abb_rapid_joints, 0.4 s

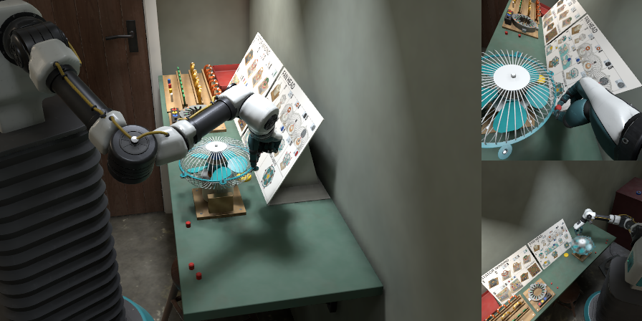R joints 5 60 98 82 -68 -22, 445 -425 167, -8 14 -99, 87 49 0, 1, tips 16 35 124, 16 58 126, 7 45 63, -10 43 56, -22 42 51. Torso joints 439. Base. Camera -350 -1303 848, 56 66 -50, 76 -65 -1
MoveAbsJ [5.4,59.7,98.5,82.1,-67.7,-21.9], vmax, fine, tool0;
g_MoveTo 1.4;
Set_thumb [15.8,35.0,124.1];
Set_index [16.3,58.2,125.5];
Set_middle [6.8,44.7,62.7];
Set_ring [-10.1,43.3,55.6];
Set_little [-21.8,41.7,50.8];
Set_torso [438.7];
Set_base [0.0,0.0,0.0];

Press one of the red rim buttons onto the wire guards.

MoveAbsJ [5.4,59.3,98.4,81.7,-67.8,-21.9], vmax, fine, tool0;
g_MoveTo 0.0;
Set_thumb [17.5,46.0,120.3];
Set_index [17.3,46.3,121.5];
Set_middle [6.7,44.9,63.5];
Set_ring [-10.2,43.6,55.3];
Set_little [-21.3,41.1,51.6];
Set_base [0.1,-0.1,0.0];
